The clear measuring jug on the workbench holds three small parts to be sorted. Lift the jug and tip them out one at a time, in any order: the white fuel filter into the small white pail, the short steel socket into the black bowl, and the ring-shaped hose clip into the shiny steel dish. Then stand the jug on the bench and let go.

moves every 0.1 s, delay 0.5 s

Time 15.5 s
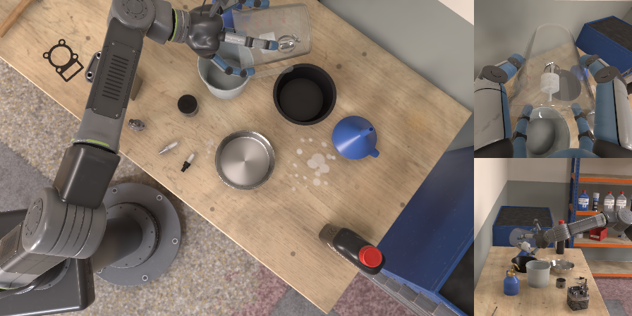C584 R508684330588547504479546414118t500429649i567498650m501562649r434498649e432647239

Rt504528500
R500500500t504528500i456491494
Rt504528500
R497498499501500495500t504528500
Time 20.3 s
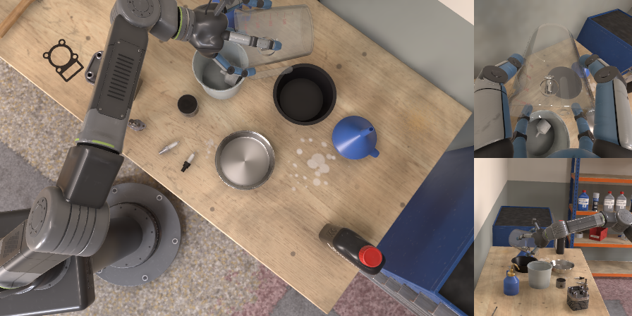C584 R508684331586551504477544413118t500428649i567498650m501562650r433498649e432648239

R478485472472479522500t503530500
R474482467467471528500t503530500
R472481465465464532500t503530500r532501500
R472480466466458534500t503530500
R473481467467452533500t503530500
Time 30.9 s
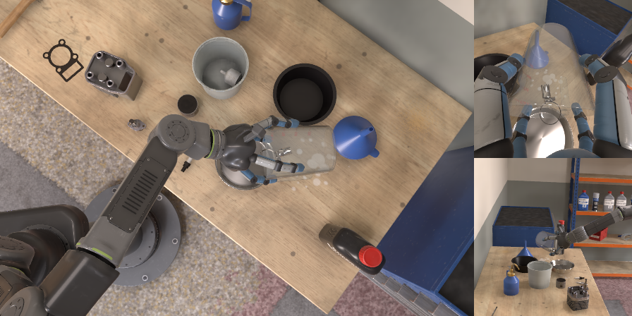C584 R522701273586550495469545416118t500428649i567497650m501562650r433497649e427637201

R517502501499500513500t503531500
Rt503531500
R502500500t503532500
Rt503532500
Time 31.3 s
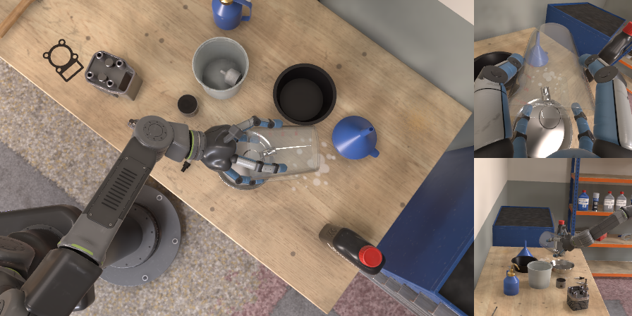C584 R515700273589545495472547416118t500428649i567497650m501562650r433497649e424634201

Rt503531500
Rt503531500
Rt503531500
Rt503532500
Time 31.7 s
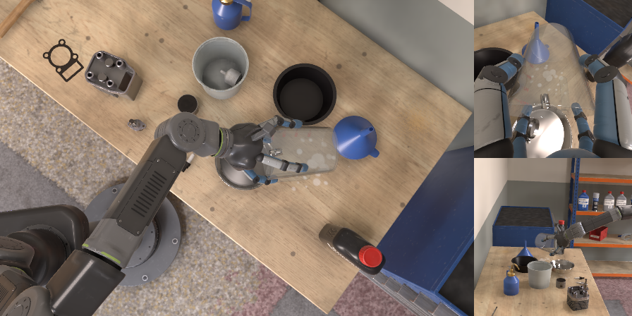C584 R524702273581559494464540416118t500428649i567497650m501562650r433497649e429639201

Rt503532500
R501498501t503531500
R506491507500499501500t503531500
R512483515500497502500t503531500m497476500
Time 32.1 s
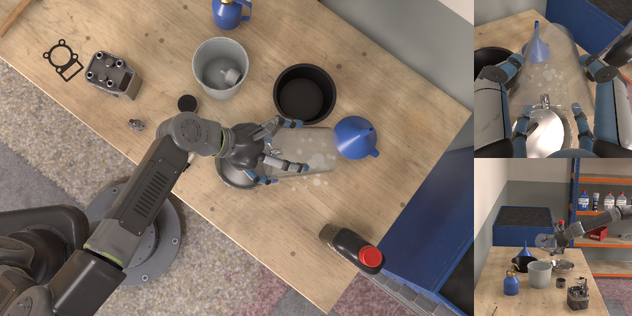C584 R524702273580559494464540416118t500428649i567497650m501562650r433497649e429639201

R521476527500495503500t503532500
R528474538500492502500t503532500
R535477548500488501500t503531500e522522529
R540481555500485500500t503531500e525528535
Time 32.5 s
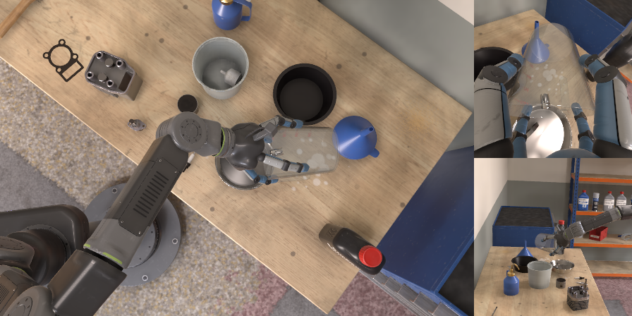C584 R524701274580559494464540416118t500428649i567497650m501562650r433497649e430639202

R543487560500483500500t503531500e526534541
R544494562500482499500t503532500
R542502560501483499500t503532500
R539509556501484498500t503531500
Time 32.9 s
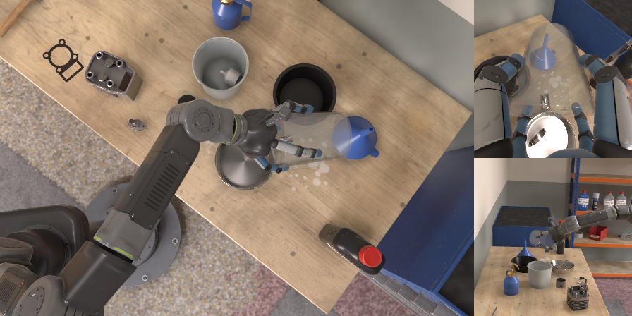C584 R532694284579562499469539413118t500428649i567497650m501562650r433497649e435643207

R533513549502486495500t503531500
R527514542503489491500t503531500
R520514532505492489500t503532500
R513512524506495487500t503532500
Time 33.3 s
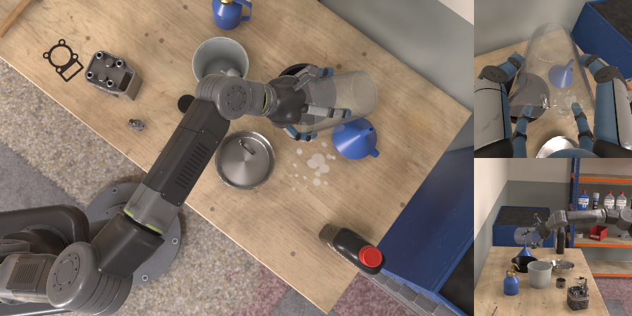C584 R545691303577562513484539409118t500428649i567497650m501562650r433497649e442655220

R505508513507497485500t503531500
R497503505508498483500t503531500m496476500
R492500498508499482500t503531500e497482478
R490499496509499483500t503532500e497483479
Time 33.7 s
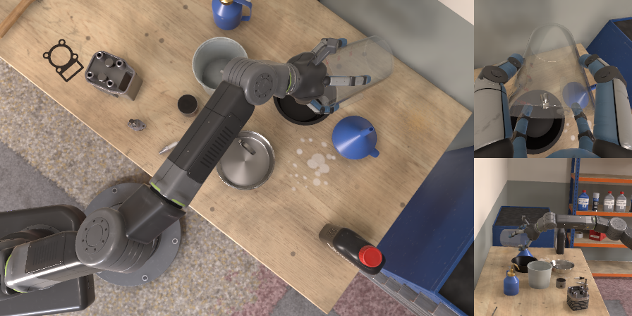C584 R554695317578557525498541409118t500428649i567497650m501562650r433497649e446666232

R490500496508499484500t503532500
R491500496508499486500t503531500
R493500496506500488500t503531500
R494499498505500491500t503531500
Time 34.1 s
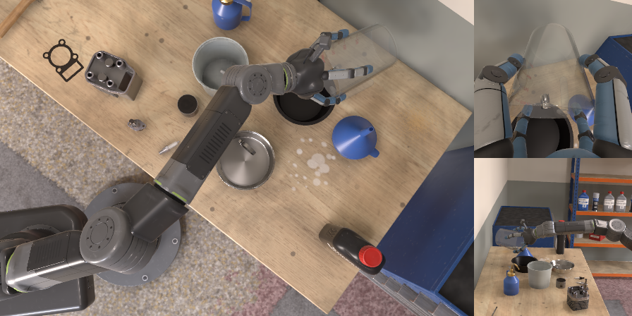C584 R555697320586541530508548412118t500428649i567497650m501562650r433497649e446665228

Rt503532500
Rt503532500
Rt503531500
Rt503531500
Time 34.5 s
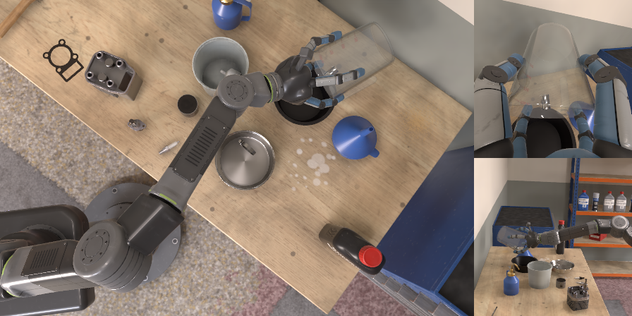C584 R552696319591525534517553417118t500428649i567497650m501562650r433497649e446662223

Rt503531500
Rt503532500
R500499499501500500500t503532500
R500493499505501503500t503531500
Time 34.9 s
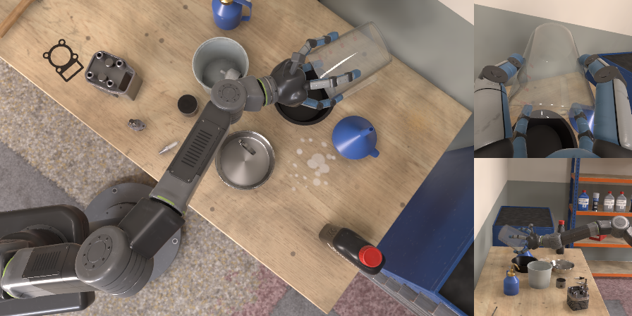C584 R551696319592520534519554418118t500428649i567497650m501562650r433497649e447663221

R499487497511501507500t503531500
R498480493519503513500t503532500
R497477488526504518500t503532500
R495477482531507523500t503532500e496489476
R494478477535508526500t503531500e496490472
R493480473537510528500t503532500e496491469
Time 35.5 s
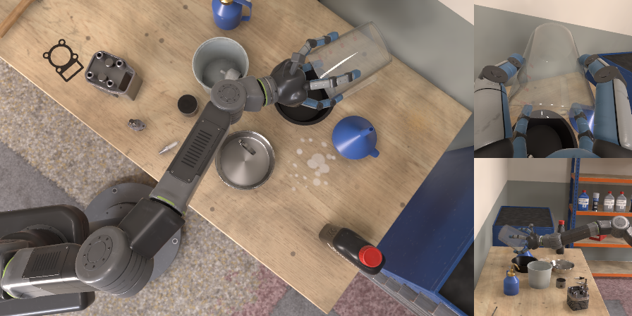C584 R551696318592520534519555418118t500428649i567497650m501562650r433497649e447663221

R492482470538512529500t503532500
R491485469538514530500t503532500
R491488467537515531500t503532500
R491490466536517531500t503532500
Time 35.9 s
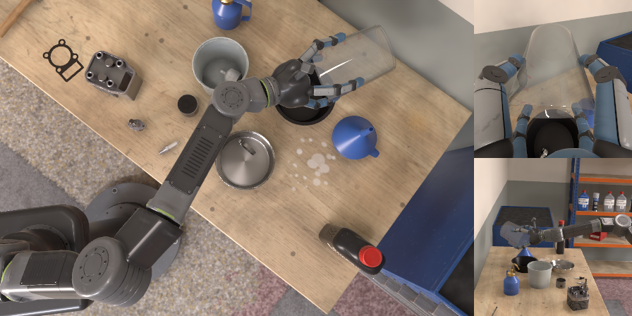C584 R551690316589527536505574433118t500428649i567497650m501562650r433497649e446661216

R490492464535518531500t503532500
R490493464533520531500t503532500
R490495463532521531500t503532500
R490497462531523532500t503532500
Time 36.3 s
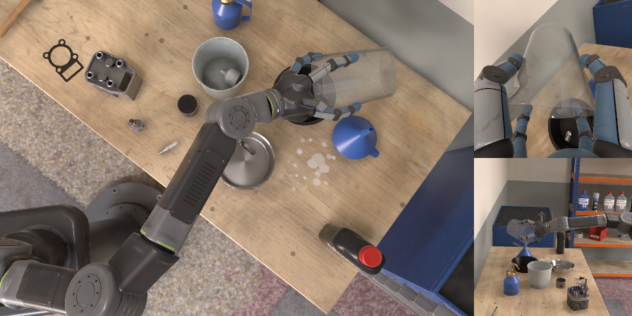C584 R548684306583540539468591473118t500428649i567497650m501562650r433497649e445658204

R489498460530524532500t503532500
R489500459529526532500t503532500
R488502458527527531500t503532500
R488504457526529531500t503532500
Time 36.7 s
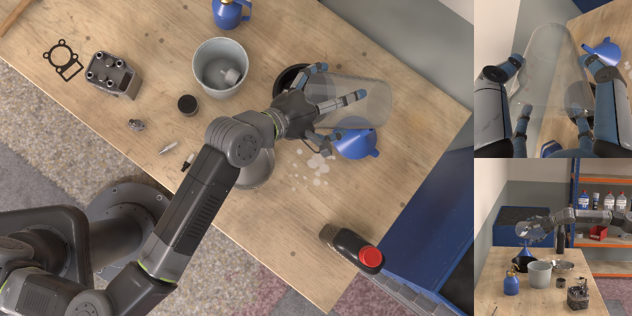C584 R545682295575552541438577515118t500428649i567497650m501562650r433497649e444660195

R488505456524530531500t503532500i457489494
R487507455523532531500t503532500
R487510453522533531500t503532500e489496480
R486514451520535530500t503532500
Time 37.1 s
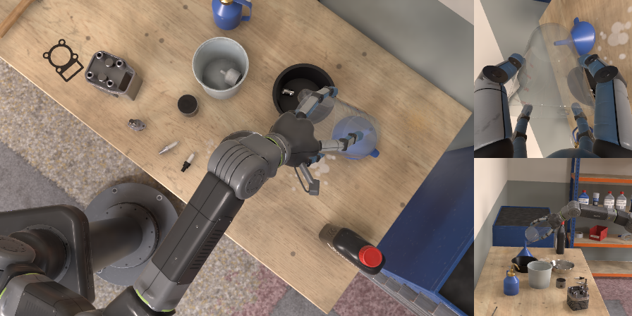C584 R541682283566563541426542553118t500428649i567497650m501562650r433497649e442661187

R486519448519535530500t503532500
R484529443516535528500t503531500
R484538440514533525500t503531500
R485544447509524518500t503532500
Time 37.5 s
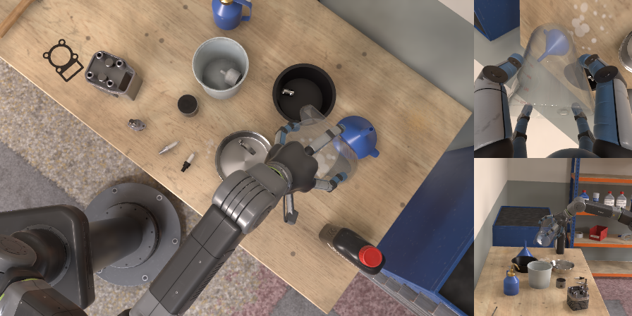C584 R537684269556573539441502581118t500428649i567497650m501562650r433497649e440661181

R488545458505515511500t503532500
R491541473t503531500
R495536484501502502500t503531500
R497528492t503531500
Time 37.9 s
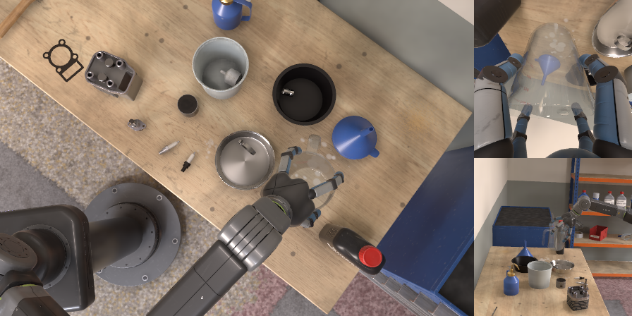C584 R532690253545582536479471593118t500428649i567497650m501562650r433497649e435660172

R499521496t503531500
R499512498t503531500
Rt503531500
Rt503531500
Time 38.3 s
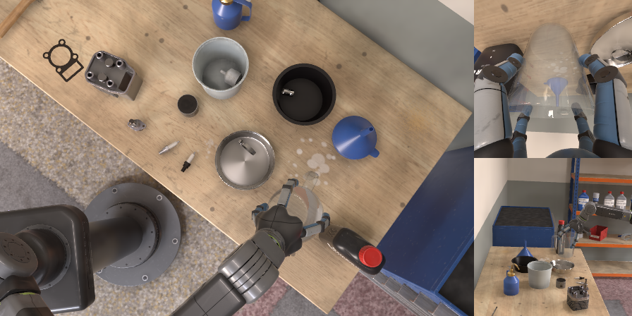C584 R529704240541585533500464593118t500428649i567497650m501562650r433497649e431664164

Rt503532500
Rt503532500
Rt503532500
R500501500t502524502i467497498m497482501r525500502
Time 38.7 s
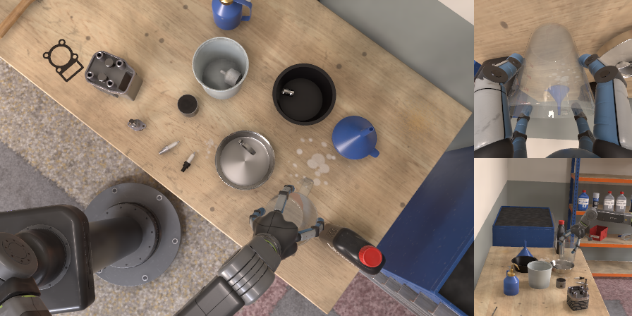C584 R528711239541585534499463593118t500428649i567497650m501562650r433497649e430666162

Rt501508502i489497501m499494501r509500502
Rt500499500i501500500m500500501r500500501
Ri501499500m500500501r500500501
Rt500499500i501499501m500500501r500500501
Rt500498500i502499501m500500501r501500501
R500501500t500494499i507500500m500505500r496501500
Rt500490498i511501498m499512498r491503499
Rt500494498i511502497m499516496r488504497
Rt500499499i507502497m499511497r489503497
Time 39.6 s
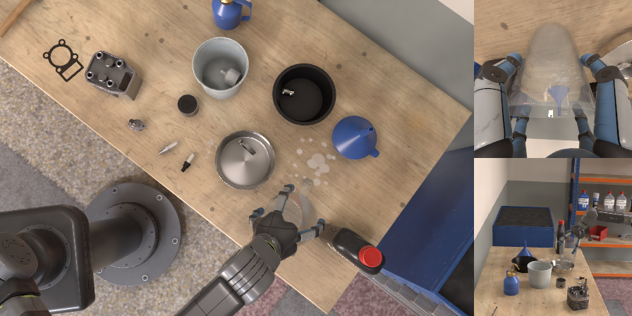C584 R528711238541585534500463593126t500425649i571497650m501567650r428496649e431666162

R500499500i502502498m500504498r496501498
R498496499i499501499r502500500
R496491497r504500500
R492483494r503500500
R488475491t500497500i504500500m500504500r497500500
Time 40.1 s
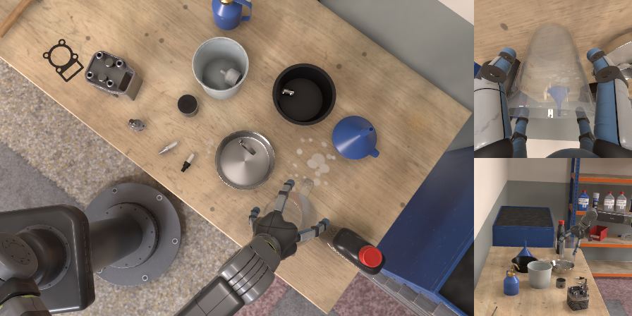C584 R528711238540585534499463593147t500418647i582499648m500581647r416500647e431666162

R481466488t500495500i505500500m500505500r495500500
R474459485
R468455484
R463455482
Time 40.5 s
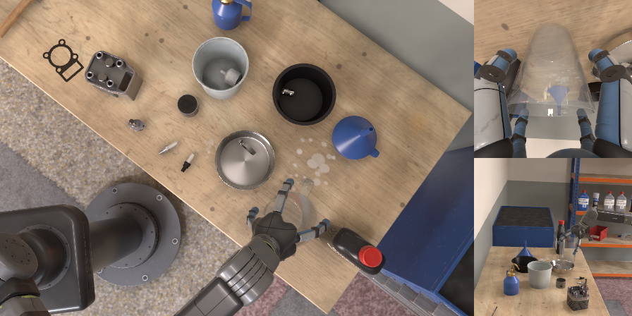C584 R527710238541585534500463593146t500419647i581500647m500581647r418500647e430666162

R459458483500500501500
R457461483
R459467485
R465474488
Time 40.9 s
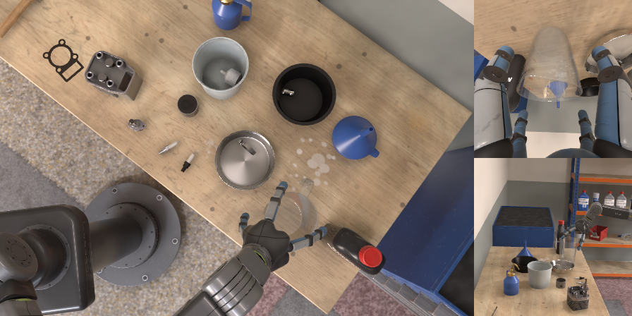C584 R520698234541585534500463593150t500414647i586500647m500586647r414500647e423661158

R476484492
Re493500495
hold
hold
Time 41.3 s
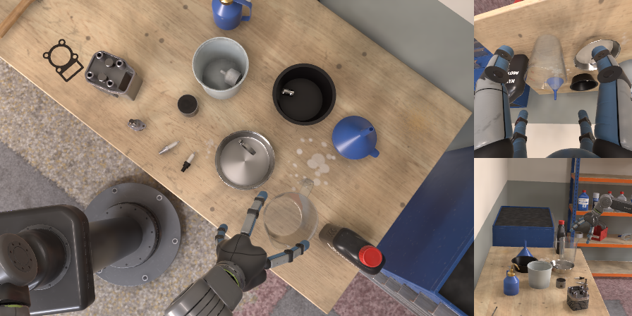C584 R508685228541585534500463593150t500414647i586500647m500586647r414500647e413656153

hold
hold
hold
hold
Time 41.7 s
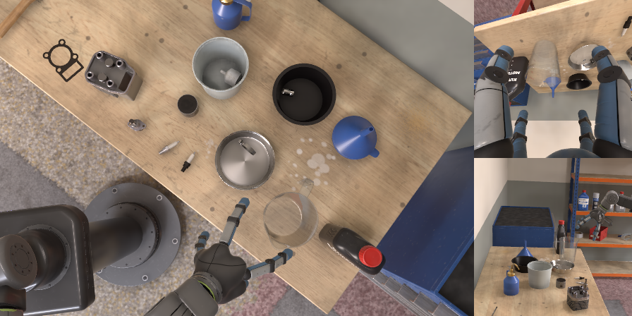C584 R502681226540585534500463593150t500414647i586500647m500586647r414500647e408654151

hold
hold
hold
hold
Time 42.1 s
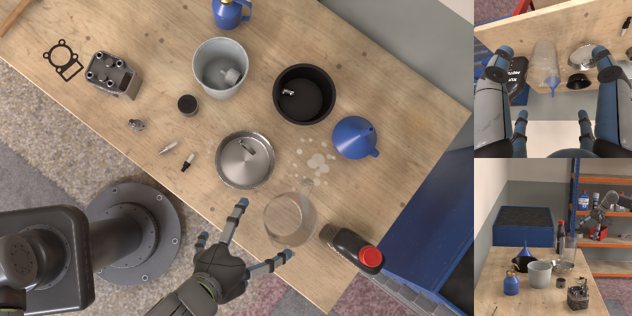C584 R502681226540585534500463593150t500414647i586500647m500586647r414500647e408655151

hold
hold
hold
hold
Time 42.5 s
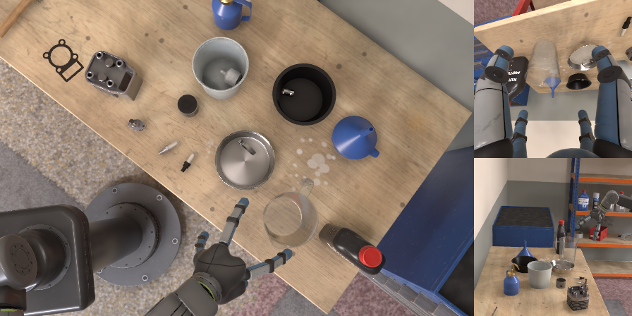C584 R502681226540585534500463593150t500414647i586500647m500586647r414500647e409655151

done
